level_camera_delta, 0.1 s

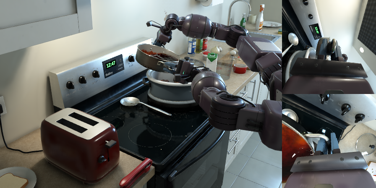R 86 496 1669, -46 84 29, 7 -29 96, 14. L 118 468 1250, -84 -11 53, 26 -94 22, 15. Camera 778, 0 43 90, 100 0 0

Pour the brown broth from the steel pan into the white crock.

R502493498499501508486 L503498498497501507486
